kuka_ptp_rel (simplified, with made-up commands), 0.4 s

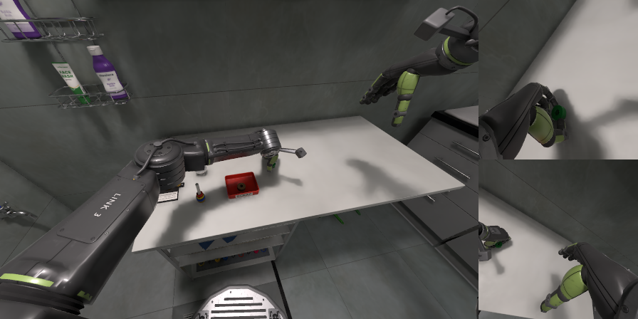R joints 101 66 -59 99 -99 98 -151, 474 -365 306, 0 0 -100, 100 0 0, 96, tips 15 -12 123, 21 106 124, 4 106 125, -13 107 122, -28 104 102. L joints 85 -7 -98 59 58 -57 57, 578 -149 4, 0 1 -100, -93 36 0, 15, tips 18 -25 107, 17 -66 108, 6 -44 66, -9 -40 58, -21 -39 53. Torso joints 304. Camera 105 -5 494, 72 -1 -69, -2 -100 0

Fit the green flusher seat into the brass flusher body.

R: PTP_REL {A1 -0.02, A2 -0.01, A3 -0.01, A4 0.09, A5 -0.02, A6 0.00, A7 0.08}
L: PTP_REL {A1 0.59, A2 8.22, A3 4.83, A4 12.28, A5 -3.84, A6 -7.24, A7 3.82}
L: GRIP(11.3)
L: SET_middle({middle_x 0.0, middle_y -1.0, middle_z -0.5})
L: SET_ring({ring_x -0.8, ring_y -2.0, ring_z -1.4})
L: SET_little({little_x -0.4, little_y -1.1, little_z -0.9})
